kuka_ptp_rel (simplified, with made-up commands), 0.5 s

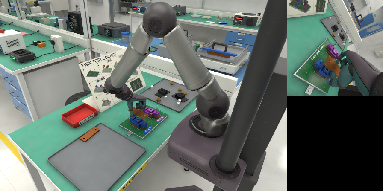R joints -34 36 -18 110 -24 62 116, 398 15 86, -29 -1 -96, 2 -100 0, 19, tips 17 24 107, 18 70 108, 6 45 63, -10 43 56, -22 41 51. Torso joints 675. Base. Camera -96 616 680, 52 -67 -53, -79 -62 1

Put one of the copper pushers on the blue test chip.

PTP_REL {A1 0.13, A2 0.60, A3 -0.07, A4 0.08, A5 0.16, A6 -0.56, A7 0.20}
GRIP(4.0)
